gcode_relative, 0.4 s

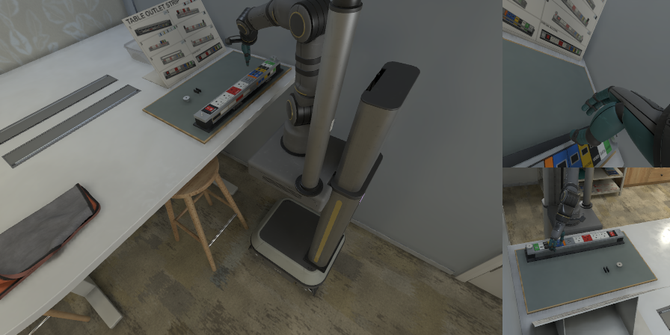R 427 -172 1097, 0 0 -100, 63 -77 0, 39, tips 13 14 104, 17 65 105, 3 65 105. Base. Camera -219 618 1607, 42 -48 -77, -80 -59 -6

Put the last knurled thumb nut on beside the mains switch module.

G91 G1 X48.4 Y100.9 Z0.0 A0.2 B0.4 C11.0 S38.9
